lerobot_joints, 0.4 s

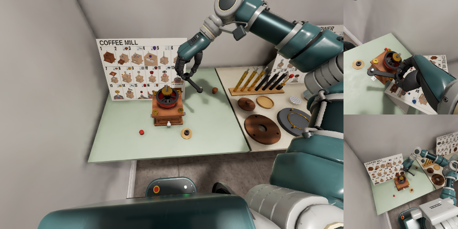R joints 101 47 -88 91 129 -80 -58, 503 -96 219, -1 2 -100, -22 97 2, 17, tips 15 31 124, 24 64 125, 6 62 125, -10 43 56, -22 42 51. Torso joints 570. Base. Camera 123 -8 518, 54 -3 -84, -7 -100 0
{"j1.pos": 100.5, "j2.pos": 47.3, "j3.pos": -87.6, "j4.pos": 91.1, "j5.pos": 129.4, "j6.pos": -79.5, "j7.pos": -58.4, "grip.pos": 18, "thumb_x.pos": 14.8, "thumb_y.pos": 30.9, "thumb_z.pos": 124.2, "index_x.pos": 23.6, "index_y.pos": 64.2, "index_z.pos": 125.2, "middle_x.pos": 5.5, "middle_y.pos": 62.1, "middle_z.pos": 125.4, "ring_x.pos": -10.5, "ring_y.pos": 42.5, "ring_z.pos": 55.9, "little_x.pos": -21.9, "little_y.pos": 41.6, "little_z.pos": 51.0, "t1.pos": 570.1, "forward.pos": 0.0, "left.pos": 0.0, "turn_left.pos": 0.0}

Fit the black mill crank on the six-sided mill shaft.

{"j1.pos": 100.7, "j2.pos": 34.7, "j3.pos": -85.4, "j4.pos": 83.6, "j5.pos": 135.7, "j6.pos": -95.9, "j7.pos": -78.8, "grip.pos": 3, "thumb_x.pos": 15.4, "thumb_y.pos": 51.9, "thumb_z.pos": 117.2, "index_x.pos": 22.0, "index_y.pos": 54.2, "index_z.pos": 122.2, "middle_x.pos": 5.4, "middle_y.pos": 51.3, "middle_z.pos": 121.1, "ring_x.pos": -10.7, "ring_y.pos": 42.9, "ring_z.pos": 55.7, "little_x.pos": -21.4, "little_y.pos": 41.5, "little_z.pos": 51.0, "t1.pos": 568.6, "forward.pos": 0.0, "left.pos": 0.0, "turn_left.pos": 0.0}
